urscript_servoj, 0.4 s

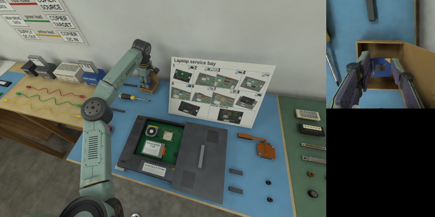R joints -32 102 93 47 85 97 82, 898 124 907, 0 12 -99, 99 -12 -1, 37. Torso joints 618. Base. Camera 342 -226 1562, 50 25 -83, 28 -95 -12
servoj([-0.5579, 1.7808, 1.6315, 0.8241, 1.4903, 1.6982, 1.4315])
rq_move(177)
set_torso([0.618])
set_base([0.000, 0.000, 0.0000])

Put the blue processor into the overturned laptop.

servoj([-0.5633, 1.8071, 1.6195, 0.8350, 1.4775, 1.7228, 1.4253])
rq_move(182)
set_base([0.000, 0.000, 0.0001])
